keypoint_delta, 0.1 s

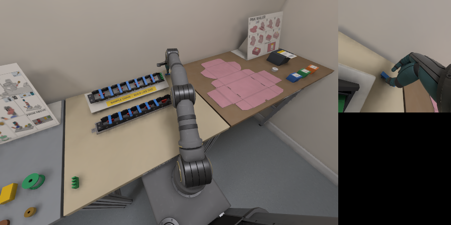R -12 488 766, -1 99 11, -12 -11 99, 11, tips 13 22 104, 13 56 105, 6 37 63. Base. Head -27 52. Camera 1375, 0 78 62, 100 0 0

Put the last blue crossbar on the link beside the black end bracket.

R500516500499500505500501496t500504500i500498500m500500499 B500500500
